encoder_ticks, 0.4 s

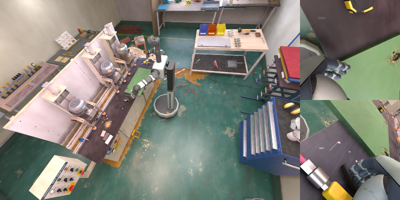R joints 79 52 18 38 -44 -65 -96, 439 -470 13, -1 0 -100, 14 99 0, 51, tips 13 6 105, 17 73 106, 3 67 106, -10 65 102. L joints 131 63 -12 105 -21 -28 69, 428 307 124, 47 -88 -5, 2 -4 100, 81, tips 13 11 103, 18 -89 104, 4 -90 105, -11 -90 102. Torso joints 826. Base. Camera -363 1185 1515, 28 -48 -83, -94 -30 -15
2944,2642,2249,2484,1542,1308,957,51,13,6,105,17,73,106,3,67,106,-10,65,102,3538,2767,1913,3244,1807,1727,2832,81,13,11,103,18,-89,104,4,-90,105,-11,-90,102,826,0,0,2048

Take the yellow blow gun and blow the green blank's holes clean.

2961,2643,2226,2497,1530,1315,966,12,16,55,88,17,40,98,4,48,100,-10,59,101,3536,2768,1914,3243,1806,1726,2832,81,13,11,103,18,-89,104,4,-90,105,-11,-90,102,826,0,0,2048
